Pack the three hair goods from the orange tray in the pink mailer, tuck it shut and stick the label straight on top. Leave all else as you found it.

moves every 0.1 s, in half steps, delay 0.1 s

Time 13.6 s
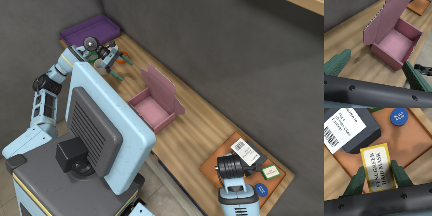C559 R570694292536593510526500403054e564677219 L451676415574562472465500406110e354671387

R412500567500488500500e513480577
R414502565500488500500e509480579
R414502565501486502500e502478587
R414502568501486502500e498464584
R414502573500486500500e494452585
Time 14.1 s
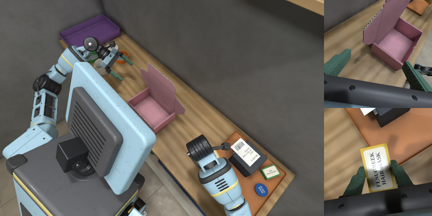C559 R546694310535593514537500407054e565670242 L451676415574562472465500406110e354671387

R419502572500488500500e487446585
R420502574501488502500e478440584 Le500502500
R424500576501486502500e472436578
R425500577501486502500e462434581
R426500582500486500500e458450583
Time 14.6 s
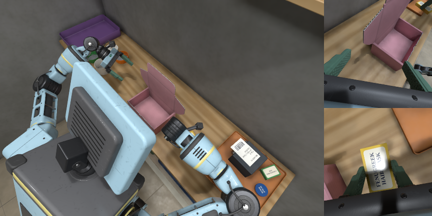C559 R525694330533593518548500412054e558654264 L451676415574562472465500406110e354671387

R429502584500486500500
R433502586501486502500
R435500588501486502500
R433500586501486502500
R433502586502488499500
